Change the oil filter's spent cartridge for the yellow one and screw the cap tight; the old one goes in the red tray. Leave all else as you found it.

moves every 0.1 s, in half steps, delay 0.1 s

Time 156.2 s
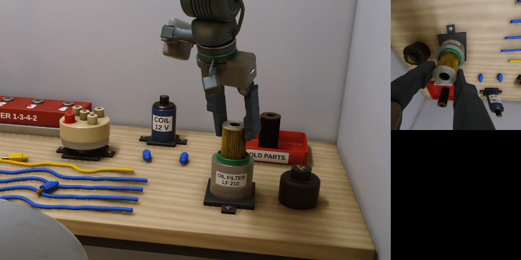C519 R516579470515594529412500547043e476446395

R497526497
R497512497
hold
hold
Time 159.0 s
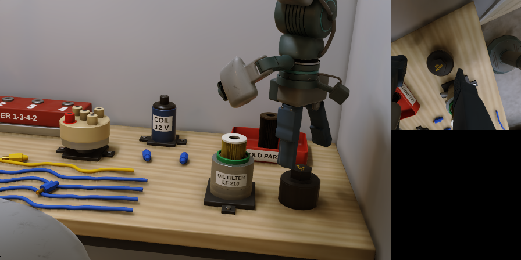C519 R543587456500600500427500431089e496463398

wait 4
R499496497
hold
hold
R498496499
R498500499
R498514499
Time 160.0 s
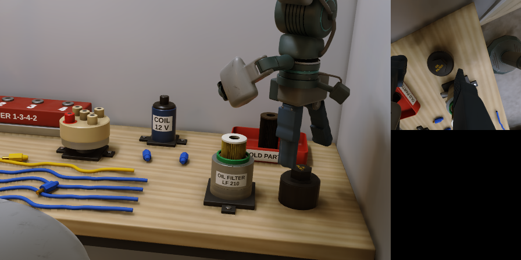C519 R543587456500600500427500431089e496463398

R500530500
R500546500
R500554500
R501548503
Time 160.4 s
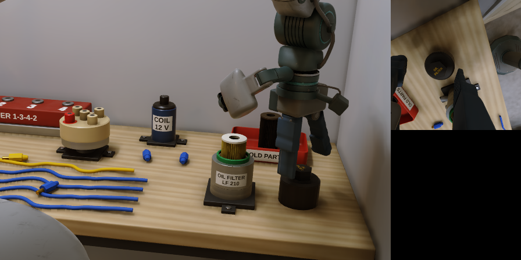C519 R544593456500600500427500431089e497467400

R503534503
R502516501
R500502500
hold
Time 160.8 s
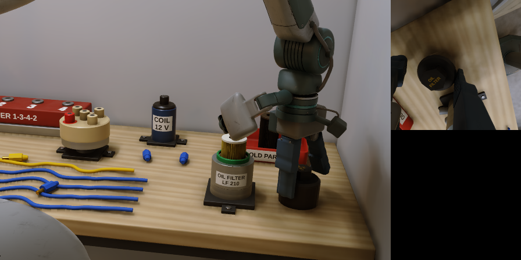C519 R545602457500600500427500431089e499473402

R496498499500500500460
R496498499500500500460
R499496497500500500460
R499496497500500500460
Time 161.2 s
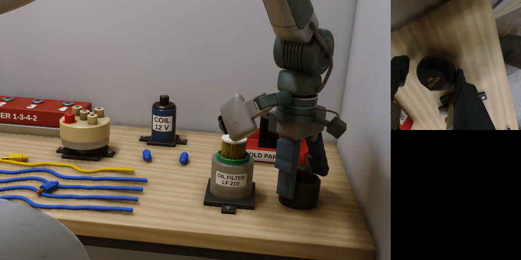C519 R544602457500600500427500431077e499473403

R499496497500500500460
R498496499500500500490
R498496499500500500490
R496498499501500498490
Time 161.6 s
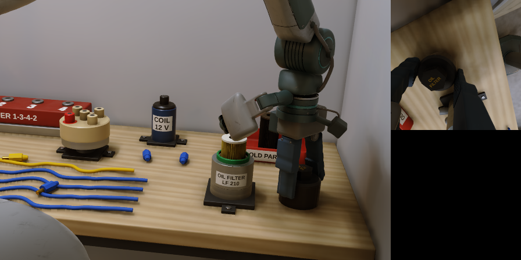C519 R545602457500600500427499431071e499473403

hold
R497496497500500500500
hold
hold
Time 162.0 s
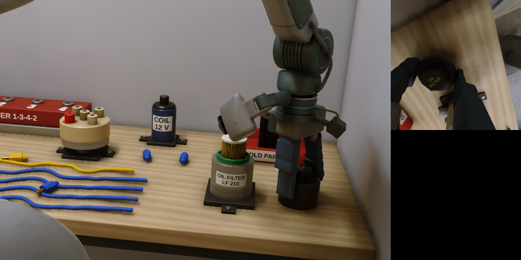C519 R545602457500600500427500431071e499473403

R498496499
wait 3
R500480496500492500500
R502460494500482500500
R506432491502468501500
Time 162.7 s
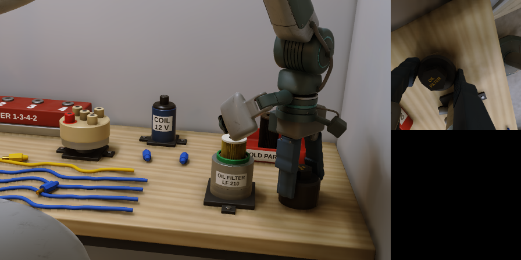C519 R545601457500600500429500430071e499472402

R508412490500458500500
R512400492500452500500
R510398491500448500500
R500406494500442500500
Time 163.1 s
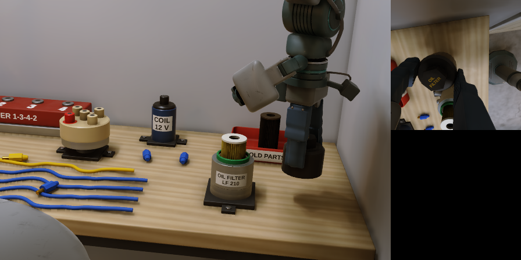C519 R547584455500600500452500412071e497463397

R486420497500434500500
R470446501500430500500
R455468504500428500500
R443488508500426500500
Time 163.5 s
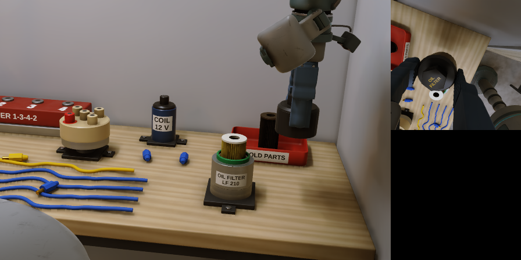C519 R544567455500600500498500400071e492454392

R437496512500426500500
R436504516500428500500
R440508517500434500500
R458520509500454500500
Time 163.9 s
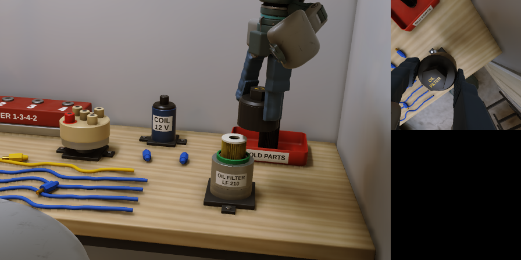C519 R532567458500600500551500414071e485450393

R480526503500478500500
R492518499
R496504499502498501500
hold
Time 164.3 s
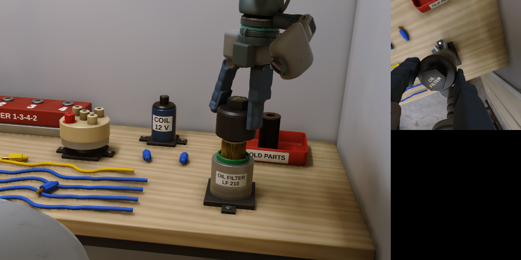C519 R527572459500600499568499427071e484451396

hold
R498510499
R498524499
R498532499
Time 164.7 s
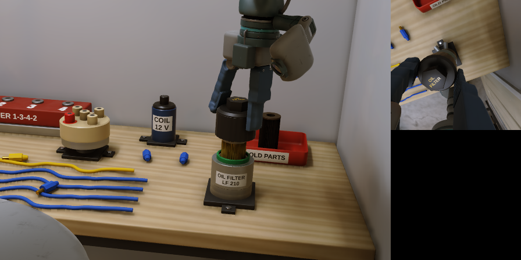C519 R526573459500600500569500427071e484451396

R496534499
R497528497
R497518497500502500500
R495508496500510500500
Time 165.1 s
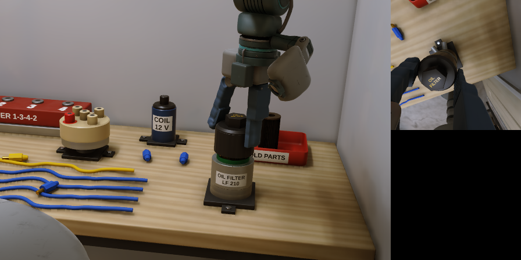C519 R526580459500600500569500427071e485455398

R493500495500520500500
R490498494500538500500
R484498492500556500500
R478498491500578500500
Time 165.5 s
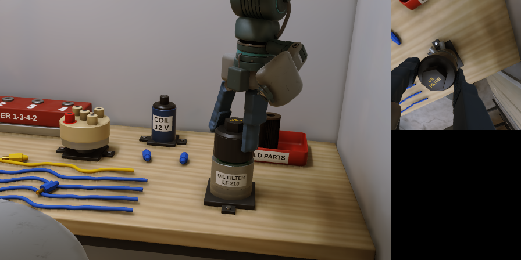C519 R525581458500600500557500418071e485455398

R471498493500594500500
R468498498500602500500
R469498503500604500500
R470498510498604499500
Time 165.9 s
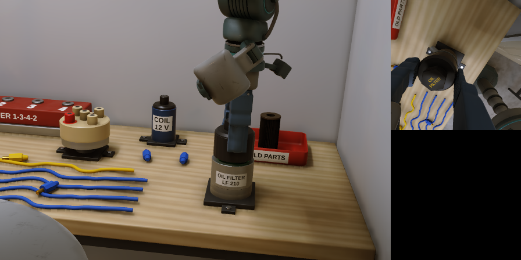C519 R520581457500600500495500400071e482452398

R473498515500604500500
R476498518500602500500
R480498522500602500500
R485498526500602500500
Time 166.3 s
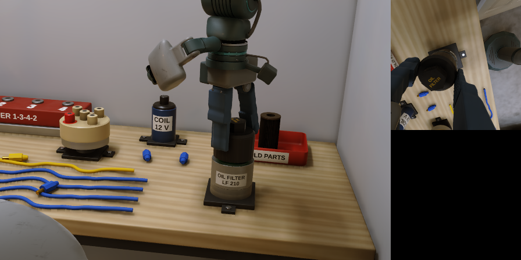C519 R514582460501600500427500431071e479452399

R491498529500604500500
R496498531502604501500
R502498529502602501500
R508498529501602498500
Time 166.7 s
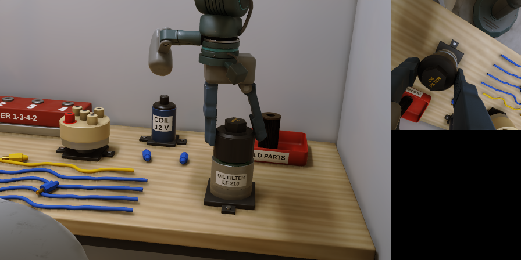C519 R511582466500600499400500502071e478455403

R513498527501602498500
R519498523501602498500
R522498520501602498500
R526498515501602498500
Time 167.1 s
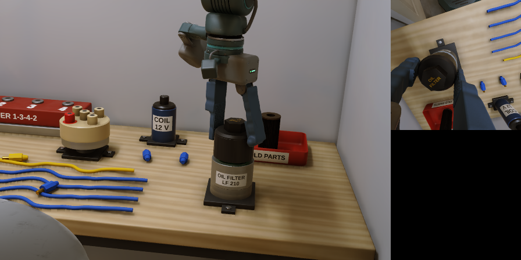C519 R514582472499600500429500570071e479459405

R529496509499602497500
R529496503499602497500
R529496496499602497500
R530496490497602497500
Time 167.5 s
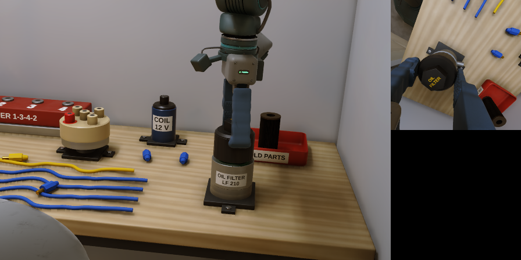C519 R520582474499600501498499600071e483462406

R527496485497600497500
R523496481497600497500
R520496476496602499500
R515496472496602499500
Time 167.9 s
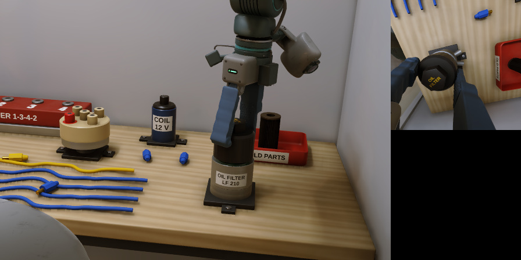C519 R526582472499600501568499574071e486462405

R510496469496602499500
R504496469496602500500
R499496470496598500500
R497496475496576500500
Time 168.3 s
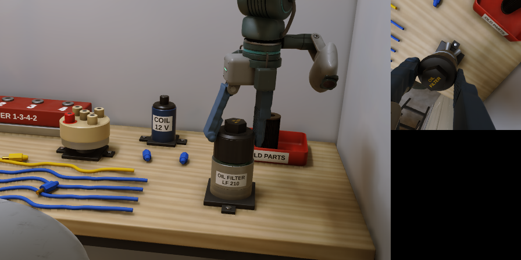C519 R529582466500600502600500506071e487460402

R496496483496552500500
R497496492497526501500
hold
R498496499
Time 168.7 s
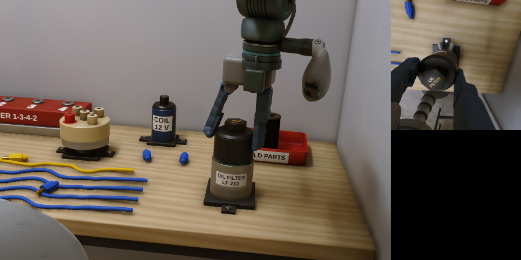C519 R528582462500600500594500465071e487458400

hold
R498496499499502502513
hold
hold
hold
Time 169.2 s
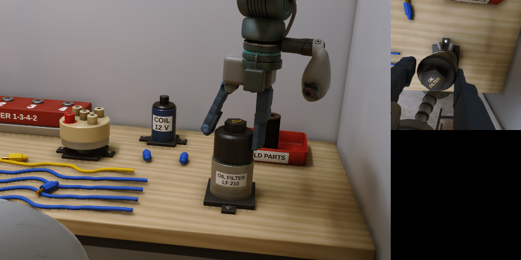C519 R529582462500600500593500464084e487458400

R498496499500496500500
R504496501500486500500
R506498507500468500500
R503498519500434500500
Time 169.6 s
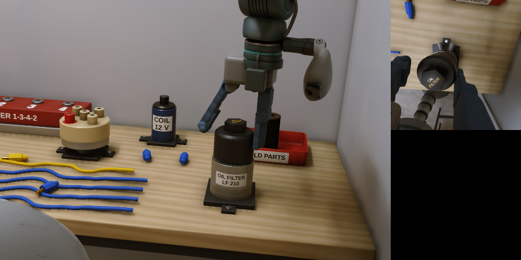C519 R529582463500600500595500468084e487459401

R499498530500404500500
R492498536502392501500
R487496534502390501500
R478496528502388501500
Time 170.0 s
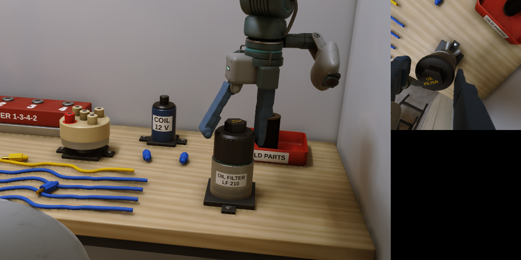C519 R529582469499600499595501530084e487462404

R471496525502388501500
R467498519502388501500
R465498512502388501500
R462496504502390501500
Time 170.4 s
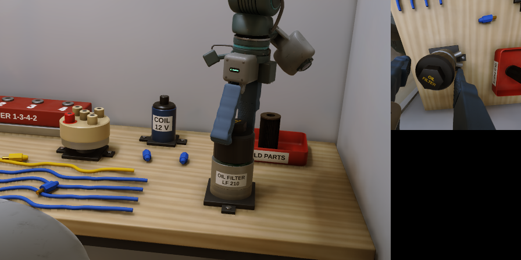C519 R524582475500600499541501591084e484464407

R461496495502390501500
R463496490502388501500
R465498484502388501500
R469496475499390502500
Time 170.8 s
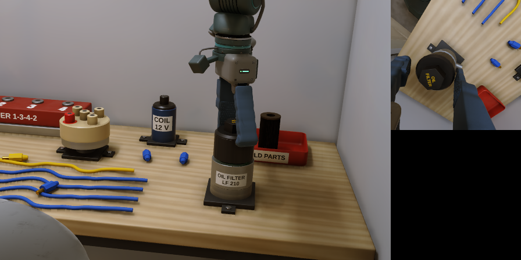C519 R517582475500600500460500592084e480461407

R474496468499390502500
R479496466499388502500
R487496463499388502500
R496498462499388502500
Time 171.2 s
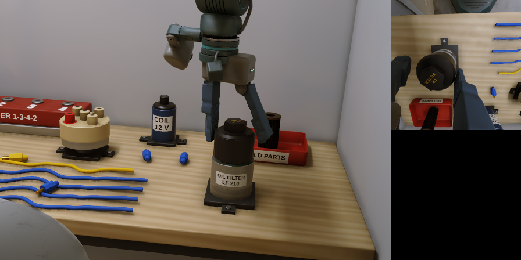C519 R511582469500600500405500532084e478456404

R503498460499390502500
R510498463500390500500
R515496467500394500500
R515496478499418502500
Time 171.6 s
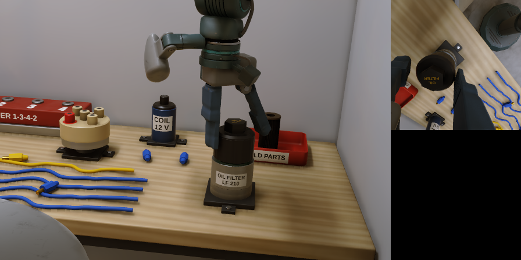C519 R512582461500600500412500452084e478452400

R514498491499448502460
R507498498500476500460
R501498498500492500460
R498498499500500500460
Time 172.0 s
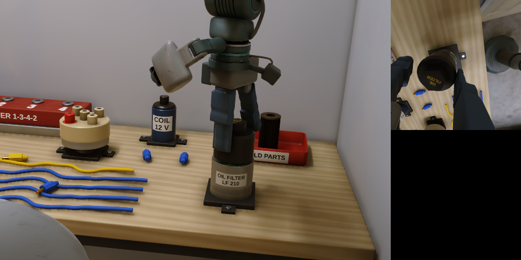C519 R515582458500600500441500419072e480452399

R497498501500504500490
R495498502498518499490
R491498507498536499490
R485498516500564500500
